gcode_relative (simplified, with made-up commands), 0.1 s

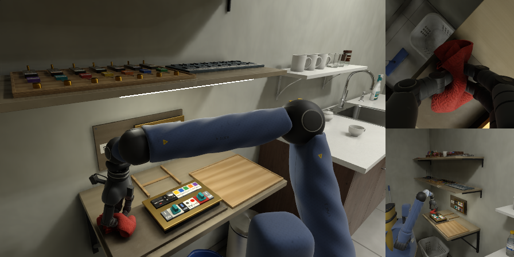R 395 368 47, 7 16 -98, 92 -38 0, 13, tips 0 -5 174, 15 28 179, -15 31 176. Base. Camera -209 233 602, 91 -17 -38, -17 -98 2

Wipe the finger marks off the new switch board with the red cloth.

G91 G1 X-12.6 Y-4.3 Z0.2 A0.0 B0.0 C0.0 S0.0
